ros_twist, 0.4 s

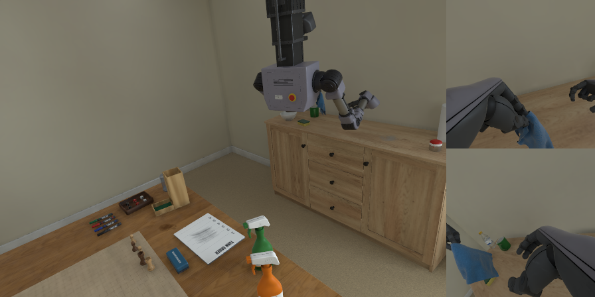R 616 -127 1047, -8 92 -37, 100 6 -7, 45, tips 15 17 124, 23 77 125, 5 77 125, -11 40 66, -27 38 60. L 632 96 1145, -9 -45 -89, -98 18 2, 0, tips 14 -38 125, 21 -50 126, 5 -49 126, -12 -43 56, -28 -40 51. Base. Camera -1523 -821 1737, 67 64 -39, 63 -76 -16

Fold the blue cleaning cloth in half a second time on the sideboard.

right_twist: {linear: {x: 0.008, y: 0.008, z: -0.073}, angular: {x: 0.13, y: -0.13, z: 0.06}}
right_gripper: {position: 0.045}
right_thumb: {thumb_x: 0.000, thumb_y: 0.000, thumb_z: 0.000}
right_index: {index_x: 0.000, index_y: 0.000, index_z: 0.000}
right_middle: {middle_x: 0.000, middle_y: 0.000, middle_z: 0.000}
right_ring: {ring_x: 0.000, ring_y: 0.000, ring_z: 0.000}
right_little: {little_x: 0.000, little_y: 0.000, little_z: 0.000}
left_twist: {linear: {x: 0.007, y: -0.020, z: 0.007}, angular: {x: 0.22, y: -0.37, z: -0.50}}
left_gripper: {position: 0.000}
left_thumb: {thumb_x: 0.000, thumb_y: 0.000, thumb_z: 0.000}
left_index: {index_x: 0.000, index_y: 0.000, index_z: 0.000}
left_middle: {middle_x: 0.000, middle_y: 0.000, middle_z: 0.000}
left_ring: {ring_x: 0.000, ring_y: 0.000, ring_z: 0.000}
left_little: {little_x: 0.000, little_y: 0.000, little_z: 0.000}
cmd_vel: {linear: {x: 0.000, y: 0.000}, angular: {z: 0.000}}
